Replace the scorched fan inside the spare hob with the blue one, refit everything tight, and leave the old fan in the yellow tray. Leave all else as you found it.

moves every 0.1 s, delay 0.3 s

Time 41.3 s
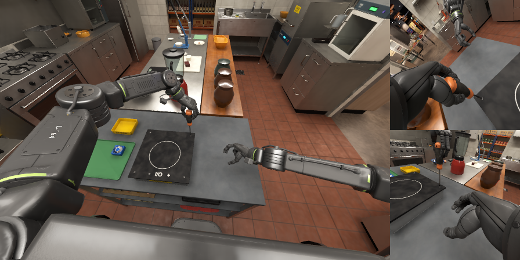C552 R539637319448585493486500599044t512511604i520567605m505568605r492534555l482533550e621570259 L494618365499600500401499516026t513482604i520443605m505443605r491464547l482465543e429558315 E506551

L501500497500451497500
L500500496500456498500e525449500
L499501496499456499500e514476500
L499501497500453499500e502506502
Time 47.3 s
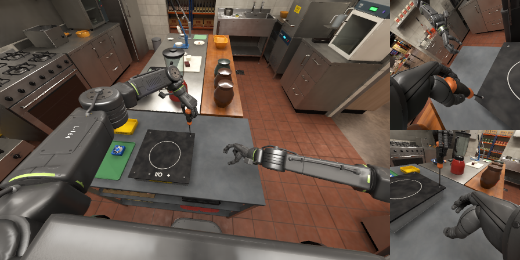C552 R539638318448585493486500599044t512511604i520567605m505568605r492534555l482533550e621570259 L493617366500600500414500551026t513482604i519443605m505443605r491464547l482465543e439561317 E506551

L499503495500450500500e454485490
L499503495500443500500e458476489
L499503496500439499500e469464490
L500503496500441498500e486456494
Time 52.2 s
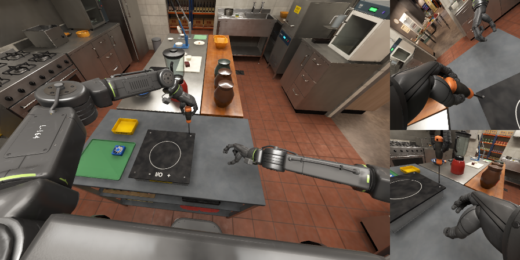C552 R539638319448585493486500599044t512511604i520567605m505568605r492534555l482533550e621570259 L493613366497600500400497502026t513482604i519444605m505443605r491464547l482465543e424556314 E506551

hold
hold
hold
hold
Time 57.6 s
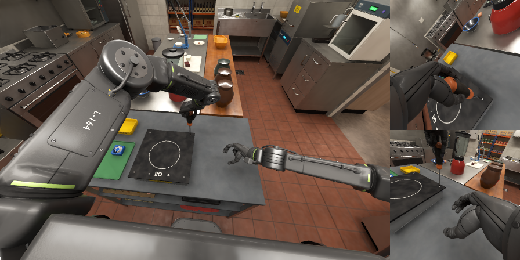C552 R538637319448585493486500599044t512511604i520567605m505568605r492534555l482533550e620569260 L493617365500600500593500462026t513482604i521444605m505443605r491464547l482465543e463535315 E506552

hold
L500497499500501500500
L499493499500503500500
L498492499500511500500
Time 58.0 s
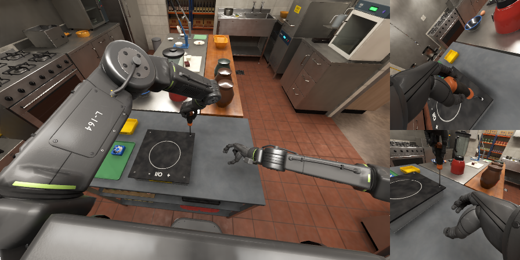C552 R539637319448585493486500599044t512511604i520567605m505568605r492534555l482533550e621569260 L494617364500600501593500464026t513482604i521444605m505443605r491464547l482465543e464535314 E506551

L498493499500522500500
L498496499500538500500
L498498499500554500500e455491503
L498499499500565500500e435504505
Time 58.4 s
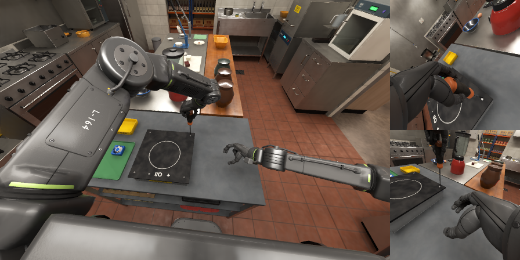C552 R539637319448585493486500599044t512511604i520567605m505568605r492534555l482533550e621569259 L494616364500600500591500458026t514482604i521443605m505443605r491464547l482465543e463534314 E506551

L499499498500571500500e421518504
L499498499500573499500e420525499
L498498500501574499500
L498497500501573499500e439519490
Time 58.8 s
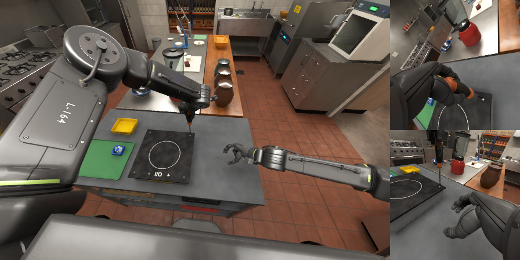C552 R538637319448585493486500599044t512511604i520567605m505568605r492534555l482533550e620569260 L493616365500600499553500415026t514482604i521443605m505443605r491464547l482465543e451530315 E506552

L498498499501573499500
L498498499501568499500
L499498501501560498500e479516495
L500497503502554497500e481534497
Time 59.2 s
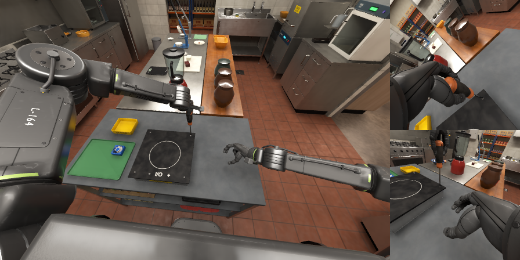C552 R539637319448585493486500599044t512511604i520567605m505568605r492534555l482533550e621569259 L494616364499600498475498403026t514482604i521443605m505443605r491464547l482465543e429536314 E506552

L499497503501553498500
L498498502501557498500
L498499500500563498500
L499499499500568497500
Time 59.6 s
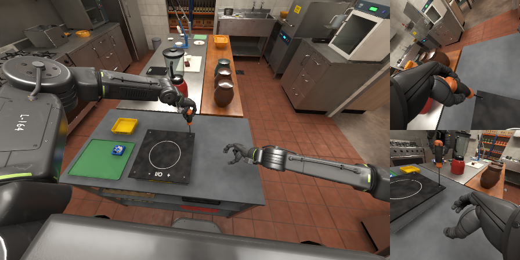C552 R539637319448585493486500599044t512511604i520567605m505568605r492534555l482533550e621569260 L494615365498600499420498440026t514482604i521443605m505443605r491464547l482465543e420541312 E506552

L500499498499568497500
L501499498499559497500t501480495i498511497m500509497e558515514
L501499498499545498500
L501497498500528499500
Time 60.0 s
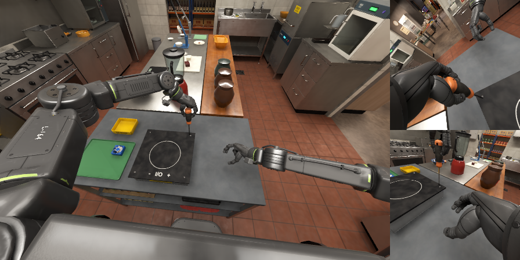C552 R539637319448585493486500599044t512511604i520567605m505568605r492534555l482533550e621569259 L493615366498600500400498504026t514482604i521443605m505443605r491464547l482465543e422556313 E506552

hold
hold
L498499498
hold
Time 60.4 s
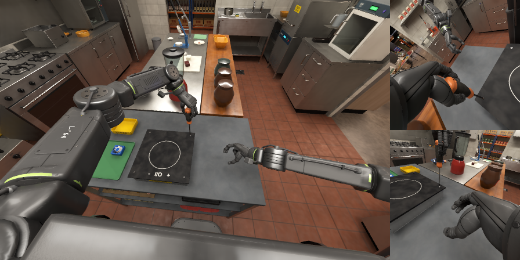C552 R539637318448585493486500599044t512511604i520567605m505568605r492534555l482533550e621569259 L493615365500600499413501550026t514482604i520443605m506443605r491464547l482465543e437560316 E506552

hold
L500500499
L501500499501500500500
L501500499
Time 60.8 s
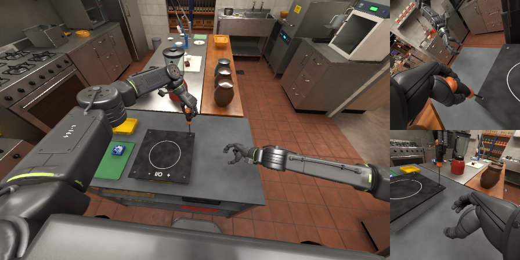C552 R539637319448585493486500599044t512511604i520567605m505568605r492534555l482533550e621569259 L493615365500600500415500552026t514482604i520443605m506443605r491464547l482465543e439559317 E506552

L500501499
L499503499
L499505498500499500500
L499504498500496500500
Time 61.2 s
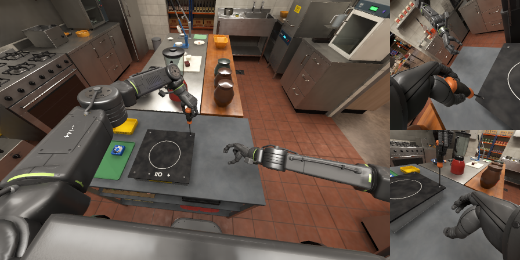C552 R539637318448585493486500599044t512511604i520567605m505568605r492534555l482533550e621569259 L494615366500600500415500552026t514482604i520443605m506443605r491464547l482465543e439560317 E506551

L499503498500490500500
L499502497500479500500e475496495
L499501495500468500500
L499501495501456499500
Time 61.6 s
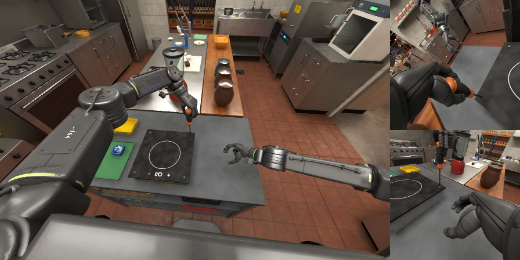C552 R539637318448585493486500599044t512511604i520567605m505568605r492534555l482533550e621569259 L494617366500600500413500550026t514482604i520443605m506443605r491464547l482465543e439560317 E506552

L499501494501447499500e454481489
L499501495501441499500
L500501496500439499500
L500501496500443498500
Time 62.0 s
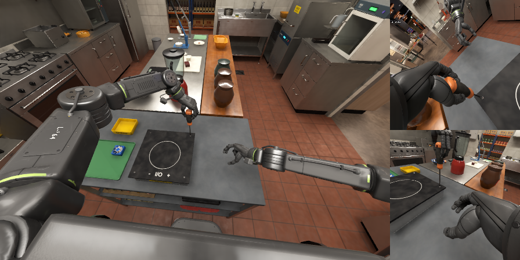C552 R539638319448585493486500599044t512511604i520567605m505568605r492534555l482533550e621570260 L494618365498600501401498516026t513482604i520443605m506443605r491464547l482465543e429559315 E506551

L500501496500447497500e505454498
L500501496500449498500e507474500
L500501497500446498500e508492502
L500501499501442499500
